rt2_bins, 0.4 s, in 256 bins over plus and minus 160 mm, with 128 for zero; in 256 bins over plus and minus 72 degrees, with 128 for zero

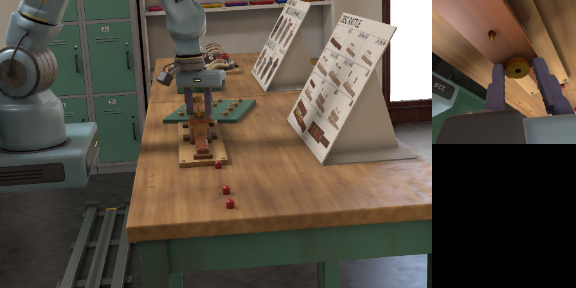R 426 -42 88, 0 0 -100, 90 -43 0, 33. Base. Camera 386 -1626 405, 5 97 -25, 100 -7 -6

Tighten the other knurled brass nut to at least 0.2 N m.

0 129 117 128 128 128 217 138 128 128 128
